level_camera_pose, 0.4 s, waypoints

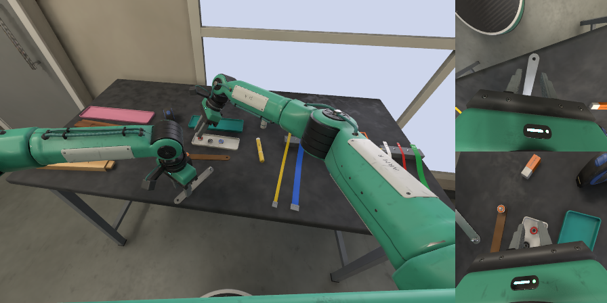R -115 513 586, -52 84 -16, -29 1 96, 28. L -139 521 327, 0 100 0, -79 0 62, 40. Camera 565, 0 73 68, 100 0 0
R471628397448584484471501596028 L465630332500600500421500562040

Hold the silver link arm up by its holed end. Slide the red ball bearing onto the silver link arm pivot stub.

R472631397449584483470501595028 L465632332
